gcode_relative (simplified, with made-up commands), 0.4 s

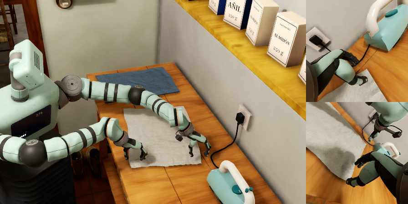R 524 214 911, 0 0 -100, 71 71 0, 46, tips 13 10 105, 18 69 105, 4 68 105. L 715 409 912, 18 -12 -98, -70 -71 -4, 46, tips 13 -10 104, 17 -69 105, 3 -69 105. Camera 1198 -520 1924, -50 63 -59, 76 64 4

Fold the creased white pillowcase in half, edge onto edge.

T1 G91 G1 X13.2 Y0.5 Z-35.0 A-0.2 B0.1 C1.6 S45.4
T2 G91 G1 X-0.6 Y-4.1 Z-35.2 A-0.1 B0.1 C1.4 S46.7
